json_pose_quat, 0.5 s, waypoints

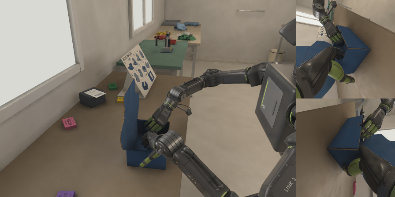R 564 -66 827, 64 2 -77, 0 100 3, 4, tips 12 36 123, 20 55 123, 4 55 125, -12 57 121, -28 57 110. L 546 155 865, 60 -6 -80, 4 100 -5, 82, tips 15 3 124, 22 -95 126, 4 -94 126, -12 -94 122, -29 -95 107. Base. Camera 417 798 1435, 17 -88 -44, -98 -18 0
{"right": {"position": [0.564, -0.066, 0.827], "rotation": [0.339, 0.004, 0.941, 0.012], "gripper": 0.004, "thumb": [0.012, 0.036, 0.123], "index": [0.020, 0.055, 0.123], "middle": [0.004, 0.055, 0.125], "ring": [-0.012, 0.057, 0.121], "little": [-0.028, 0.057, 0.110]}, "left": {"position": [0.546, 0.155, 0.865], "rotation": [0.314, 0.012, 0.949, -0.029], "gripper": 0.082, "thumb": [0.015, 0.003, 0.124], "index": [0.022, -0.095, 0.126], "middle": [0.004, -0.094, 0.126], "ring": [-0.012, -0.094, 0.122], "little": [-0.029, -0.095, 0.107]}, "base": [0.000, 0.000, 0.000]}

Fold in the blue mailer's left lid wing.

{"right": {"position": [0.564, -0.066, 0.815], "rotation": [0.337, 0.004, 0.941, 0.008], "gripper": 0.000, "thumb": [0.019, 0.062, 0.112], "index": [0.020, 0.045, 0.120], "middle": [0.004, 0.048, 0.121], "ring": [-0.012, 0.056, 0.121], "little": [-0.028, 0.055, 0.109]}, "left": {"position": [0.532, 0.182, 0.919], "rotation": [0.253, -0.095, 0.958, -0.100], "gripper": 0.085, "thumb": [0.015, 0.004, 0.124], "index": [0.021, -0.097, 0.125], "middle": [0.004, -0.097, 0.125], "ring": [-0.012, -0.098, 0.121], "little": [-0.028, -0.097, 0.106]}}
